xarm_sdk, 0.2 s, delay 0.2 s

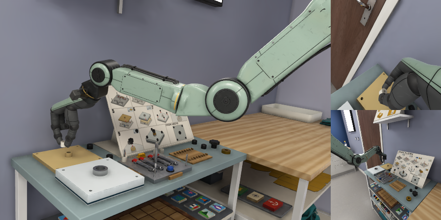R 727 361 90, 5 2 -100, 94 34 6, 3, tips 19 40 148, 21 70 150, 8 55 76, -13 52 68. Base. Camera -92 691 377, 73 -66 -19, -65 -75 9
arm.set_servo_cartesian([726.8, 361.4, 90.0, 176.8, -0.1, 110.1])
arm.set_gripper_position(23)
arm.move_thumb(19.5, 40.0, 148.2)
arm.move_index(21.5, 69.9, 149.7)
arm.move_middle(8.0, 54.6, 76.2)
arm.move_ring(-13.4, 51.6, 67.6)
base.move(0.0, 0.0, 0.0)

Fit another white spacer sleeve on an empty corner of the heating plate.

arm.set_servo_cartesian([662.3, 302.9, 94.3, 177.2, -0.1, 110.0])
arm.set_gripper_position(2)
arm.move_thumb(21.9, 54.9, 143.4)
arm.move_index(24.4, 55.4, 144.8)
arm.move_middle(7.9, 53.7, 76.5)
arm.move_ring(-13.4, 51.7, 67.5)
